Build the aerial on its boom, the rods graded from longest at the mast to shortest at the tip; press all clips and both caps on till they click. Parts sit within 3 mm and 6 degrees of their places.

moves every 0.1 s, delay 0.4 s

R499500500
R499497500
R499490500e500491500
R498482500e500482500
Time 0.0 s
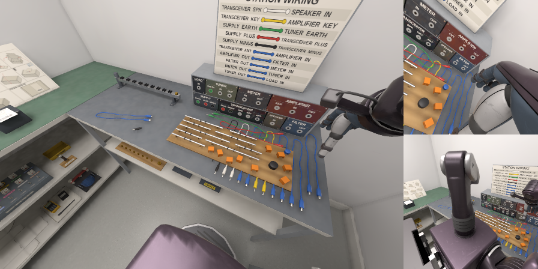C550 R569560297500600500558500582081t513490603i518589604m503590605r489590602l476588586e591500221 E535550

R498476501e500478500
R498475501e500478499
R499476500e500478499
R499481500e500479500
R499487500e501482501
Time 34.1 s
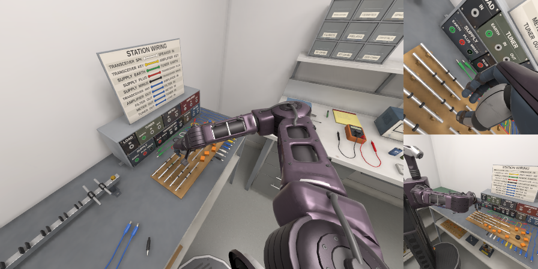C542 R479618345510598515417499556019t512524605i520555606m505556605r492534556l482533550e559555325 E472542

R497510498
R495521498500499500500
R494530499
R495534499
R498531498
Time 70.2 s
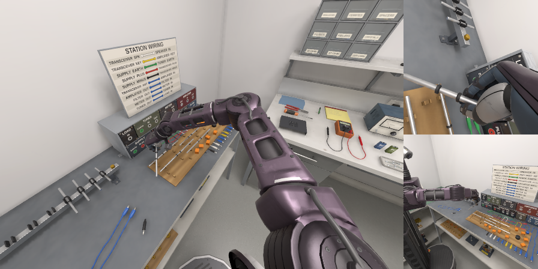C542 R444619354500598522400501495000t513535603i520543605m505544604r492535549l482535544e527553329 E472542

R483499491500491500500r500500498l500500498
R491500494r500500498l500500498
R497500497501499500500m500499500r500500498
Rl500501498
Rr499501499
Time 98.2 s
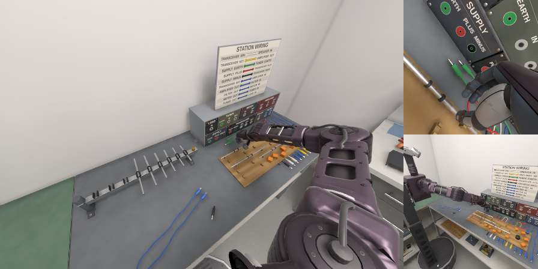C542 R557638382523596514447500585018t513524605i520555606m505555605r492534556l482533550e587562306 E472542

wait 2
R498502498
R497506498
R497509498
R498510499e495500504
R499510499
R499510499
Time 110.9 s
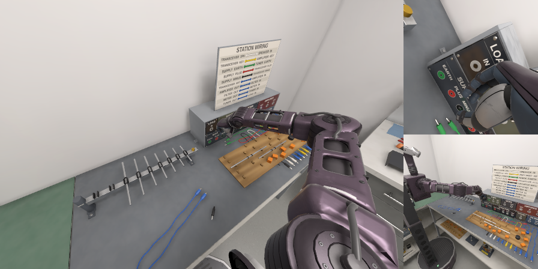C542 R532620384520596520431500572019t513524604i520555605m505555605r492534555l482533550e581558312 E472542

R524499510501506500500
R519499507500504500500
R510499504500503500500
R502499501
hold
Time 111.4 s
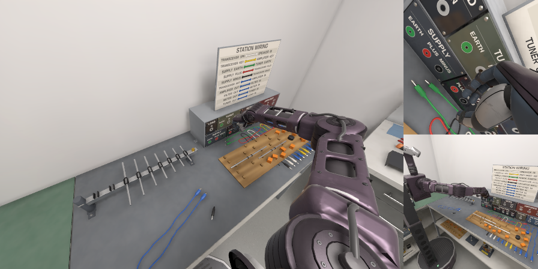C542 R552620394524596516444500583019t513524604i520555605m505555605r492534555l482533550e583558310 E472542

hold
hold
hold
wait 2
B498498500
R499499498 B492490500
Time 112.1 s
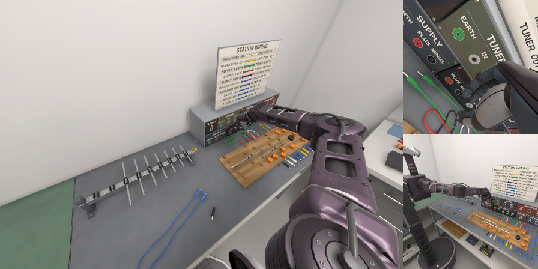C542 R556620395525596516447500585019t513524604i520555605m505555605r492534555l482533550e582558310 E472542

B483480500
R503500498500500500500 B474470500
B468462500
R501499498 B463456500
B462454500
R498499499 B462454501
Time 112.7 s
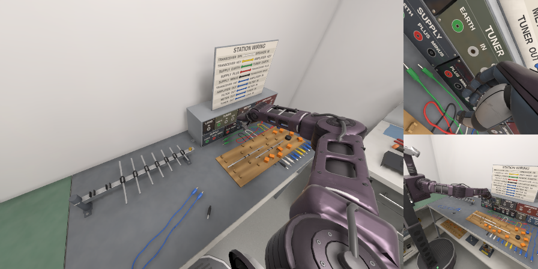C542 R557620395525596516447500585019t513524604i520555605m505555605r492534555l482533550e583558310 E472542

B464457501
B468461500
B474469500
B482479500
B491490500
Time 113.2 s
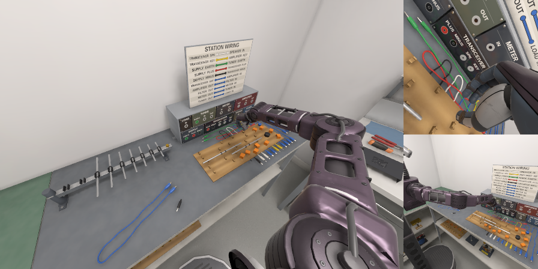C542 R556620395525596516447500585019t513524604i520555605m505555605r492534555l482533550e579558311 E472542

hold
hold
hold
hold
hold
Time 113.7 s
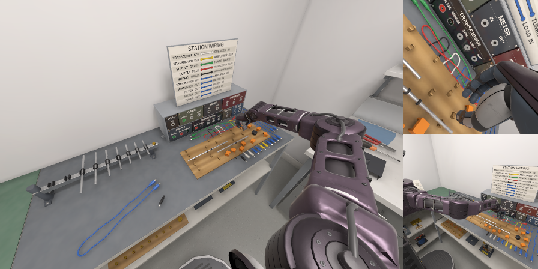C542 R555620395525596516447500585019t513524604i520555605m505555605r492534555l482533550e581558311 E472542

hold
hold
R499501499e501507499
R500510500
R500521501
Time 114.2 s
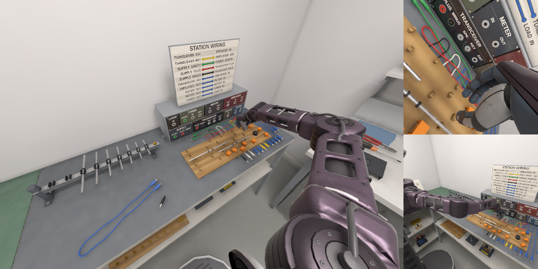C542 R556620395525596516447500585019t513524604i520555605m505555605r492534555l482533550e582558310 E472542

R500529501
R499533500
R499530500
R500524499
R500512499
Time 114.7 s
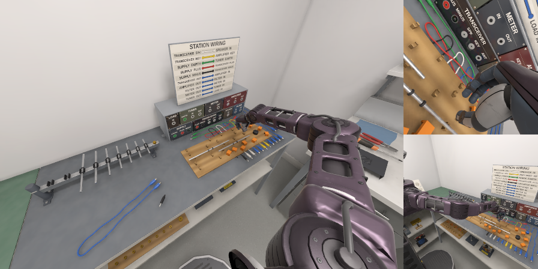C542 R556625396525596515447500585019t513524604i520555605m505555605r492534555l482533550e581560311 E472542

hold
hold
R498499498
hold
R499503499
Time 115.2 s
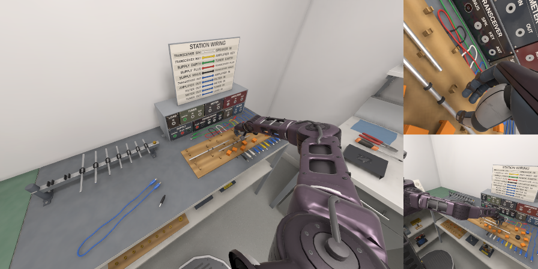C542 R557637396525596515447500585019t513524604i520555605m505555605r492534555l482533550e578565313 E472542

R499509499
R499513499
R500513499
R499512498
R499510498
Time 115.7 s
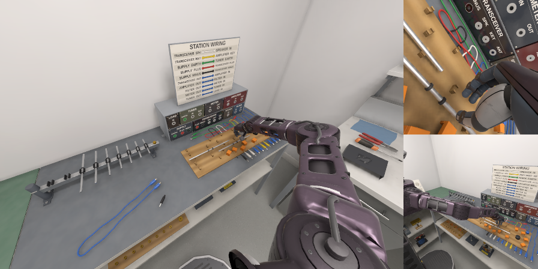C542 R556638396525596516447500585019t513524604i520555605m505555605r492534555l482533550e577566313 E472542

R499507499
R499505499
hold
R499500498
Rt500505500i500495500m500495500
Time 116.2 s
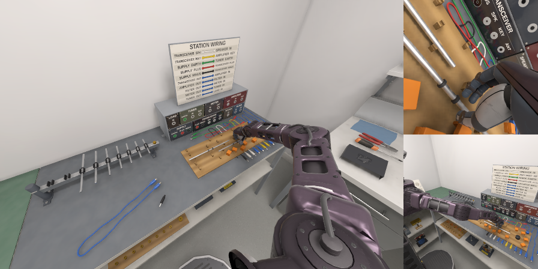C542 R557645396525596515447500585019t513524604i520555605m505555605r492534555l482533550e575569315 E472542

hold
Ri500494500m500495500
Rt500504500i500494500m500495500
Rt500504500i500494500m500495500
Rt500504500i500494500m500495500
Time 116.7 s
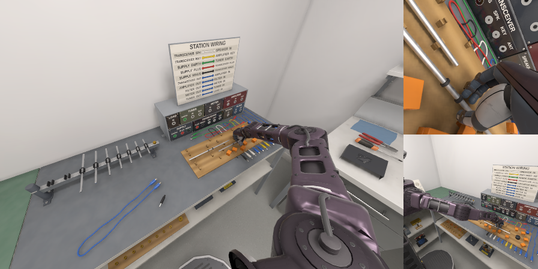C542 R556646396525596516447500585014t513526604i520553606m505553605r492534555l482533550e574570315 E472542

Rt500502499i500498499m500499499
Rt501507497i499497498m500498498r500500498l501500499
Rt501509497m500498498l501500498
R499497499i499496498m499496498r500500497
R499494499i499495499l501500498
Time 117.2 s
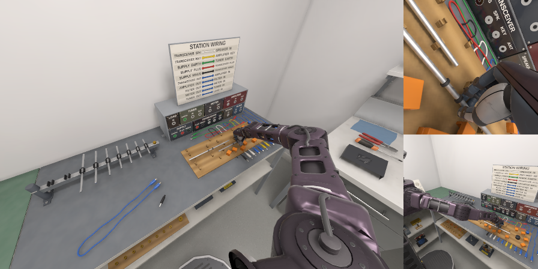C542 R556646396525596516447500585005t513529605i521546606m506547606r492534555l482533550e574570315 E472542

R499489498r500500498l500500498e503493501
R499486498m500496499r500500498l500500498
R500484498
R500483498i499495498r500500498l500501498
R499488498
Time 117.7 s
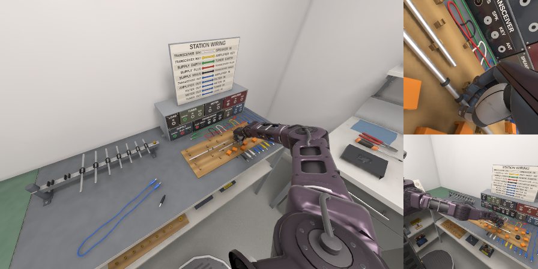C542 R557645396525596516447500585004t513530604i520546606m505547605r492534552l483533547e574570315 E472542

hold
R499499499
Rr500501499l500501499
R499497499
R496485498500499500500
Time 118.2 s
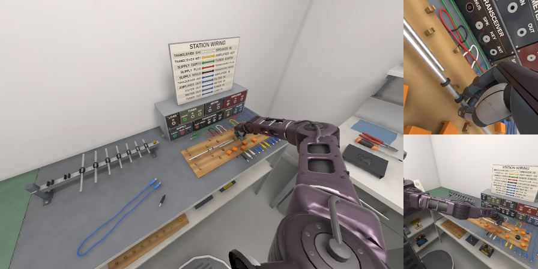C542 R557638396525596516447500585004t513530604i520546606m505547605r492534549l482534545e577565314 E472542

R491472498500498500500
R478465498500494500500
R464464498500489500500
R451471496500485500500
R443480494500483500500e487492509
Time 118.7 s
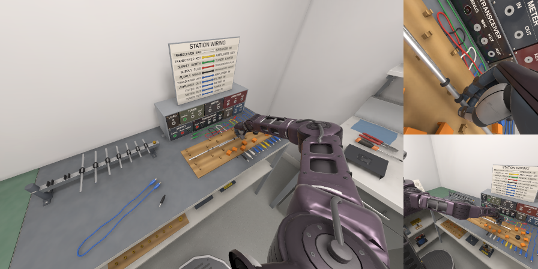C542 R556634396525596516446500584004t513530604i520546606m505547605r492535548l482535544e578564313 E472542

R439488491500482500500e482494512
R438493489500481500500e479498513
R439497485499481501500e478502513
R439499482499481501500e477502512
R441499479500481500500e477501511
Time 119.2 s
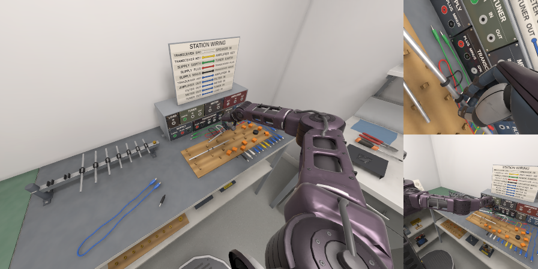C542 R532619395521595522428500569004t513530604i520546606m505547605r492535548l482535544e576559315 E472542

R442499477500480500500e475502511
R444499474500480501500e477502509
R448499473500482501500
R454499474500484500500
R460499475500485500500
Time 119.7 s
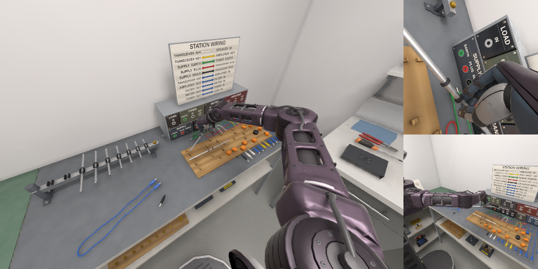C542 R500618387512596527408500539004t513530604i520546606m505547605r492535548l482535544e564559322 E472542

R467499477500487500500
R474500480500489500500
R480499484500492501500
R485499488499494501500
R492499492
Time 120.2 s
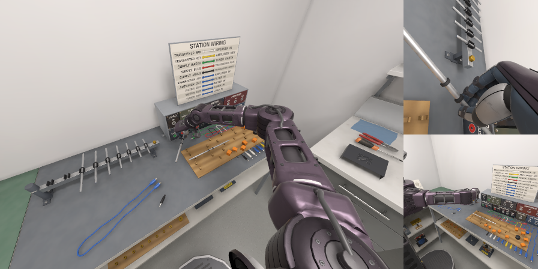C542 R474618374503596529400500508004t513530604i520546606m505547605r492535548l482535544e551560326 E472542

R497499496500499500500
hold
hold
B502501503
B507505513
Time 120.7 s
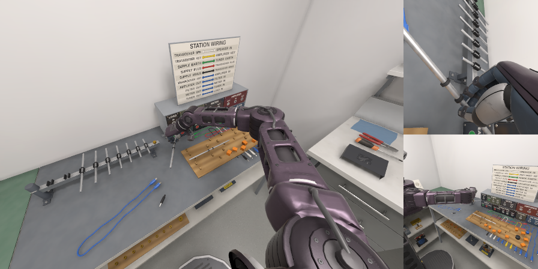C542 R466618368499596528400500497004t513530604i520546606m505547605r492535548l482535544e546561327 E472542

B513511527
B519518541
B525523553
R496501500500500499500 B529526561
R499500500 B532528568
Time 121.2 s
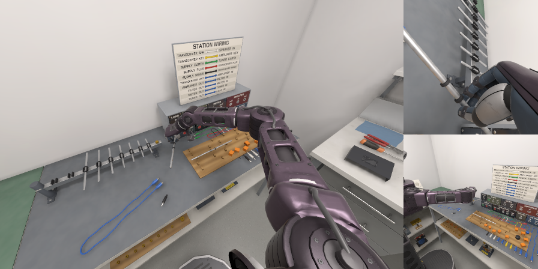C542 R465618368498596528400499497004t513530604i520546606m505547605r492535548l482535544e547561327 E472542

B533530572
B533531572
B532530570
B529527564
B525523555
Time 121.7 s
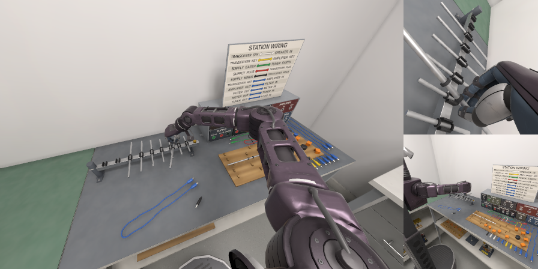C542 R466618368499596528400500497004t513530604i520546606m505547605r492535548l482535544e551561325 E472542

B521519544
B515513531
B508507518
hold
hold
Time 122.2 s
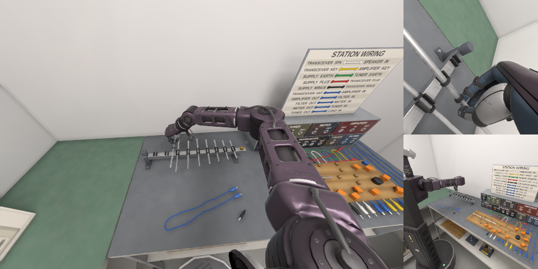C542 R467618367499596528400500497004t513530604i520546606m505547605r492535548l482535544e551561325 E472542

hold
hold
hold
hold
hold
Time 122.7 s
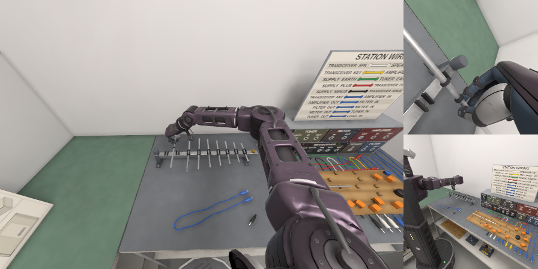C542 R466618368499596528400500497004t513530604i520546606m505547605r492535548l482535544e546561327 E472542

hold
R503503499
R506508500500501500500
R506511500
R505511499
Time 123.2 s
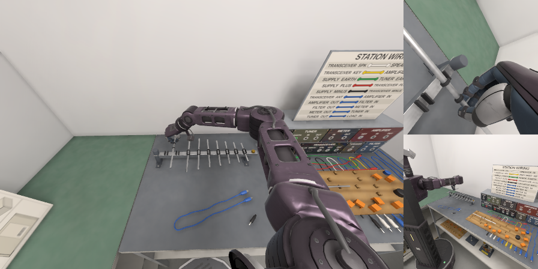C542 R466618368499596528400500497004t513530604i520546606m505547605r492535548l482535544e546561327 E472542

R502509499
R500507499501500500500
R499508498
R500509498
R500508499
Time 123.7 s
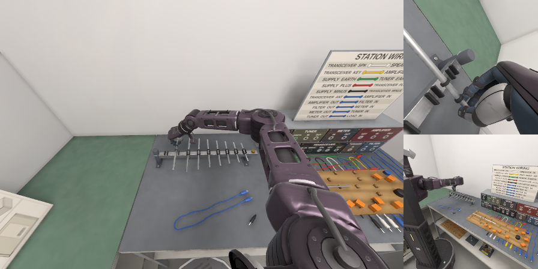C542 R469623368499596528400500498004t513530604i520546606m505547605r492535548l482535544e548563327 E472542

R499507499
R499507498
R500506498
R500505499
R499505499
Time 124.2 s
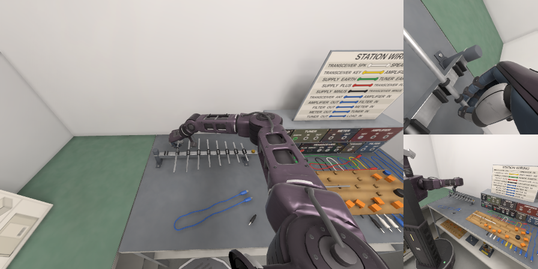C542 R469628368499596529400500498004t513530604i520546606m505547605r492535548l482535544e547566327 E472542

R499505498
R500503498
R500501499
hold
hold
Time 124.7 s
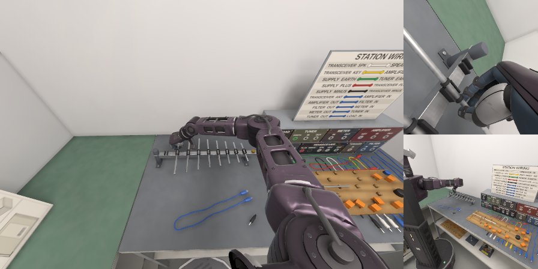C542 R468631368499596529400500498004t513530604i520546606m505547605r492535548l482535544e546568326 E472542

Rt501506499m500498499r500501500
Rt500502500i499499500m500499500
Rt500499500i500501500m500501500r500499500
Rt500497500i500503500m500503500r500499500
Rt500495500i500505500m500505500
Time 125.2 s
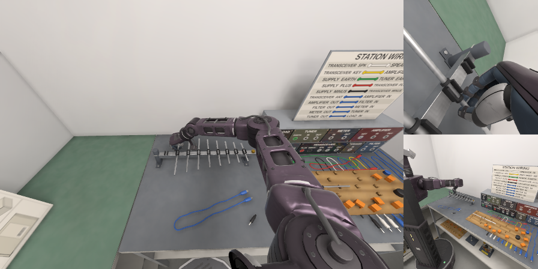C542 R469632368499596529400500498004t513530604i520546606m505547605r492535548l482535544e546569326 E472542

Rt500495500i500508500m500506500r500500502l500500502
Rt500498500i500505500r500500505l500500503
Rl500499502
R499498498r500500504l500499502
R499491498l501498503
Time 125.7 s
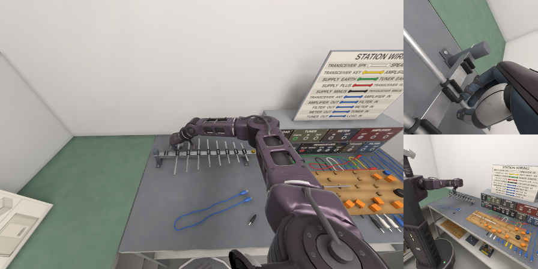C542 R469632368499596529400500498012t513526605i520550606m505551606r492534548l482535544e546568326 E472542

R501481499
R504472501500502500500r500500501
R510469505500506500500t500499500i500501500m500501500l500500501e511481500
R525476513500514500500e518482498
R538486521501520500500e524488495
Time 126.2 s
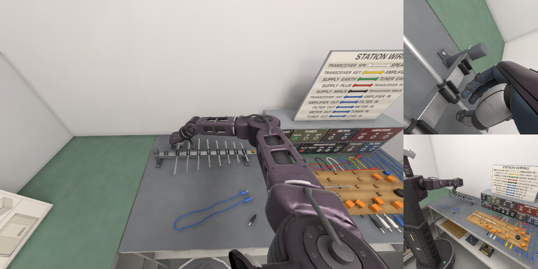C542 R468629368499596529400500498017t513524605i520554606m505554606r492534554l482533548e546568326 E472542

R544494522501522500500l500500501e525494493
R545498520501522499500e524496492
R541499517501521499500e521497492
R536500514501518500500
R530499510501515500500
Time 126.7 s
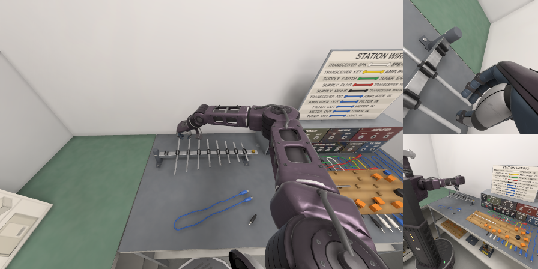C542 R481618375506596529402500520019t513524605i520555606m505555606r492534555l482533549e555559325 E472542

R525499507501512499500
R520499505500510499500
R515500504500507499500
R507500502501504500500
hold
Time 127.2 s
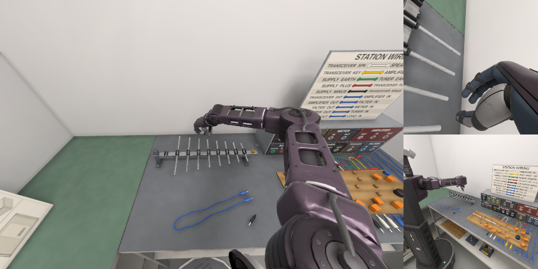C542 R501618384515595527414499552019t513524605i520555606m505555606r492534555l482532550e565559321 E472542

hold
R500499498 B500500499
B497499493
B493498482
B489497469
R501498497500500500500 B484496456
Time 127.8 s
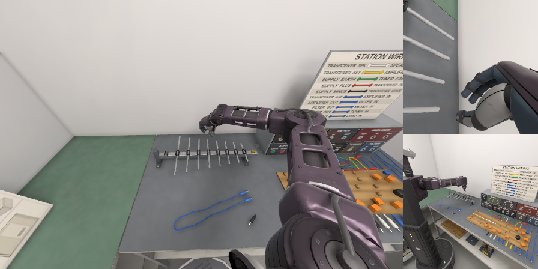C542 R507618385518595526420499559019t513524605i520555606m505555606r492534555l482532550e568559320 E472542

B480495446
R500499498 B477495439
B475494432
B473494428
B472494424
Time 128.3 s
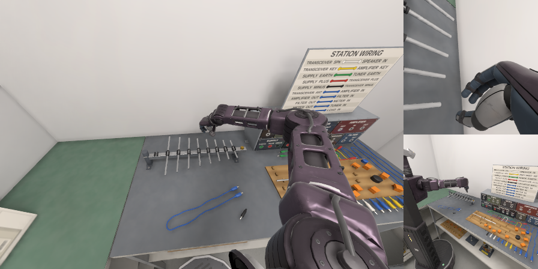C542 R508618385518595525420500559019t513524605i520555606m505555606r492534555l482532550e569559319 E472542

B473494425
B475494430
B476495435
B479495442
B483496453
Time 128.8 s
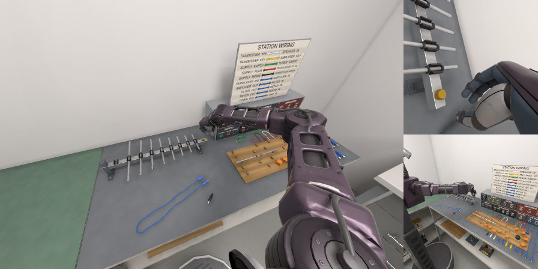C542 R507618385518595525419500559019t513524605i520555606m505555606r492534555l482532550e568559319 E472542

B486496463
B491498475
B496499488
hold
hold
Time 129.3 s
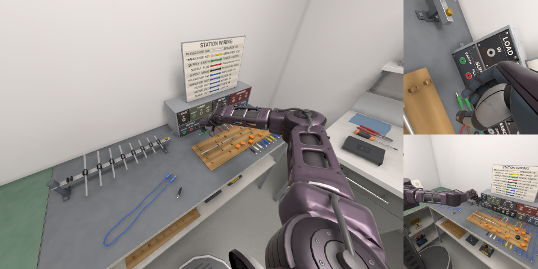C542 R507618385518595525419499559019t513524605i520555606m505555606r492534555l482532550e567559320 E472542

hold
hold
hold
hold
hold
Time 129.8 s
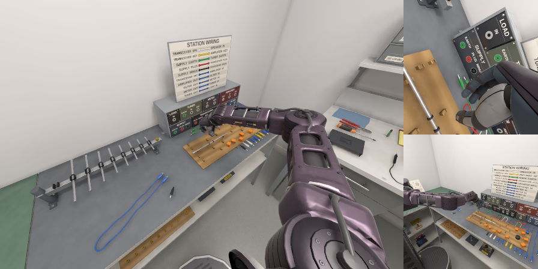C542 R507618385518595525419500559019t513524605i520555606m505555606r492534555l482532550e568559320 E472542

R507501507500505500500
R516503516501511500500
R522511522501515499500
R524519523500515499500
R519526518500512500500
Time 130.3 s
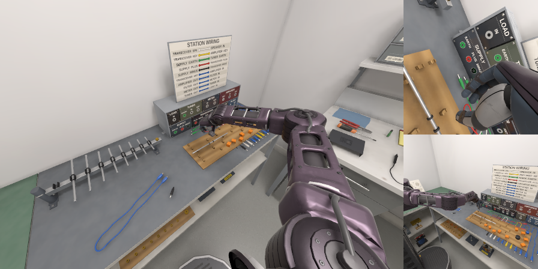C542 R507618385518595525419500559019t513524605i520555606m505555606r492534555l482532550e568559320 E472542

R513531512501509500500
R506529506
R503524502501502499500
R500513499
R500504498
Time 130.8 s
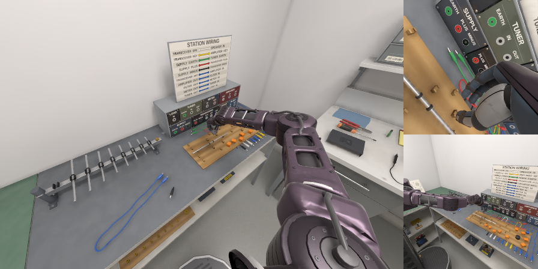C542 R518626396524595520435500576019t513524605i520555606m505555606r492534555l482532550e564563321 E472542

hold
hold
R500505499
R500511499
R499514499
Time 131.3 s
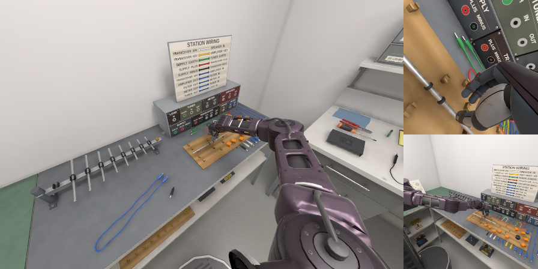C542 R520637398526594520439500579019t513524605i520555606m505555606r492534555l482532550e561569322 E472542

R499513499
R500511499e495503501
R500508498
R499505499
R500504499
